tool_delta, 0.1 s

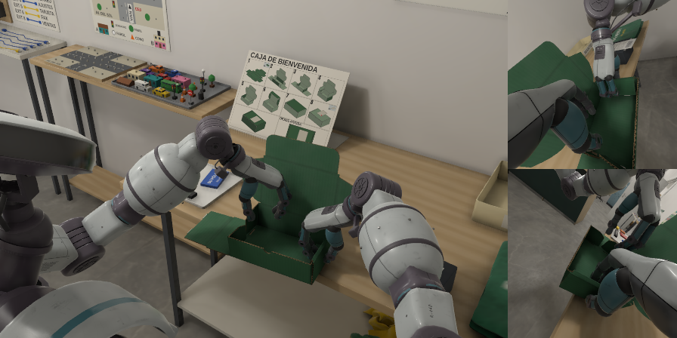R 158 861 987, 3 100 4, -83 0 56, 18, tips 21 42 151, 31 80 154, 6 82 154. L 18 788 1067, 0 100 0, -98 0 -20, 47, tips 21 -24 153, 30 -92 155, 6 -92 155. Base. Camera 898, -1 52 85, 100 1 0

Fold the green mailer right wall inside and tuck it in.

R503499503500500506485t499519493i500488496m500493498 L500500503500500500501t500500500i500500500m500500500 B500500500
